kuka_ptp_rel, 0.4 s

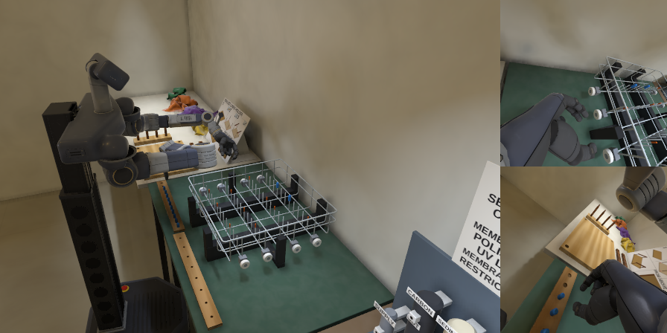R joints -16 87 -107 95 67 -34 26, 219 241 101, -1 8 -100, -12 99 8, 11, tips 15 28 125, 15 65 125, 6 44 74, -10 40 66, -22 39 60. L joints 69 71 -84 76 113 -62 32, 537 251 171, -16 -87 -47, -90 -6 43, 46, tips 14 -16 124, 23 -77 125, 6 -78 125, -10 -40 66, -22 -39 59. Torso joints 575. Base. Camera 264 -1349 986, 21 85 -48, 97 -23 0

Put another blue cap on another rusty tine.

R: PTP_REL {A1 -3.24, A2 -4.64, A3 -3.02, A4 -4.89, A5 -0.99, A6 4.39, A7 -4.62}
R: GRIP(11.5)
L: PTP_REL {A1 -0.01, A2 0.05, A3 0.01, A4 0.06, A5 -0.01, A6 0.01, A7 0.09}
L: GRIP(46.1)
